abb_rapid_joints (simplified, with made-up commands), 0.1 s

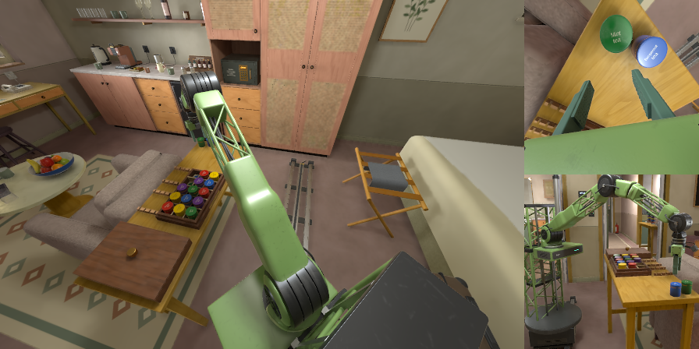R joints 6 59 61 0 61 -12, 1089 -110 97, -1 0 -100, 10 -100 0, 64. Torso joints 609. Base. Camera 7 147 754, 58 -42 -70, -59 -81 0
MoveAbsJ [6.0,58.8,61.0,-0.2,60.6,-11.5], v10, fine, tool0;
g_MoveTo 64.4;
Set_torso [608.8];
Set_base [0.0,0.0,0.0];

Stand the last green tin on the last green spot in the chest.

MoveAbsJ [6.6,63.4,50.6,0.0,65.7,-13.3], v500, fine, tool0;
Set_base [-0.1,0.0,0.0];
